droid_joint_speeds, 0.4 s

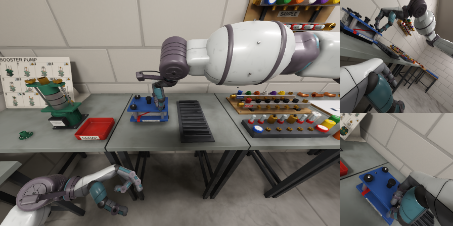R joints 142 35 -97 117 65 -72 73, 713 34 939, 3 2 -100, 96 27 3, 13, tips 25 40 151, 33 65 153, 12 80 157. L joints 18 32 10 136 105 -72 11, 394 122 795, -46 -82 -35, -84 53 -14, 28, tips 22 -24 153, 22 -92 154, 9 -54 93. Torso joints 268. Base. Head -1 37. Camera 267 0 1230, 79 -2 -61, -3 -100 0

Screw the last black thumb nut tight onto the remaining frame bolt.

[0.09, -0.38, -0.06, -0.15, 0.13, -0.92, 1.35, 1.00, -0.006, -0.001, 0.000, 0.000, 0.000, 0.000, 0.000, 0.005, 0.005, 0.00, 0.00, 0.00, 0.02, 0.00, 0.01, 0.02, 0.76, 0.000, 0.000, 0.000, 0.000, 0.000, 0.000, 0.000, 0.000, 0.000, -0.006, 0.000, 0.000, 0.000, 0.00, 0.00]
